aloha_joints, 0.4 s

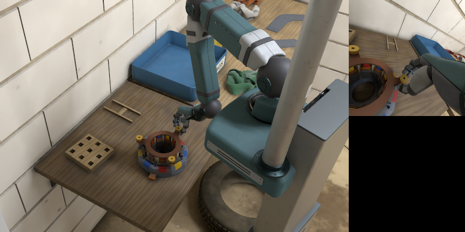R joints 11 74 128 -63 21, 424 -42 101, 12 20 -97, 89 -46 2, 31, tips 15 24 124, 24 70 126, 6 69 125. Torso joints 920. Base. Camera -300 812 1214, 48 -55 -68, -72 -70 5
[0.186, 1.297, 2.239, -1.094, 0.365, 0.32, 0.015, 0.024, 0.124, 0.024, 0.070, 0.126, 0.006, 0.069, 0.125, 0.920, 0.000, 0.000, 0.000]

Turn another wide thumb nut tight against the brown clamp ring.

[0.152, 1.260, 2.234, -1.022, 0.038, 0.32, 0.015, 0.024, 0.124, 0.025, 0.070, 0.126, 0.006, 0.069, 0.125, 0.920, 0.000, 0.000, 0.000]
